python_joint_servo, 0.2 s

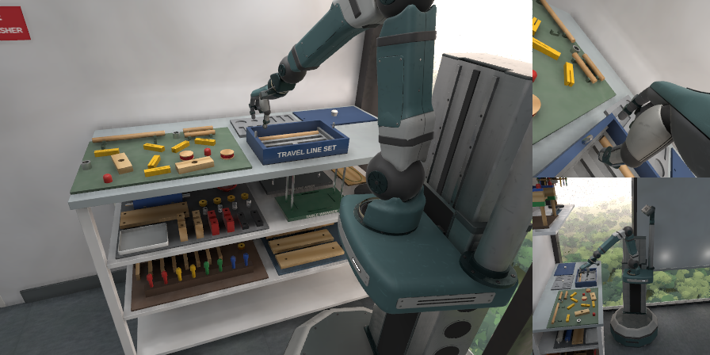R joints 61 3 123 6 -2, 319 -443 108, 7 -17 -98, 50 -85 18, 34, tips 15 13 125, 15 80 126, 6 44 74. Torso joints 472. Base. Camera 378 573 460, -7 -87 -49, -100 8 1
arm.servo_j([1.069, 0.055, 2.148, 0.110, -0.037])
arm.gripper.move(0.034)
arm.move_thumb(0.015, 0.013, 0.125)
arm.move_index(0.015, 0.080, 0.126)
arm.move_middle(0.006, 0.044, 0.074)
torso.move(0.472)
base.move(0.000, 0.000, 0.000)

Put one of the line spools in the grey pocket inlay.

arm.servo_j([0.954, 0.091, 2.084, 0.220, -0.016])
arm.move_middle(0.007, 0.044, 0.074)
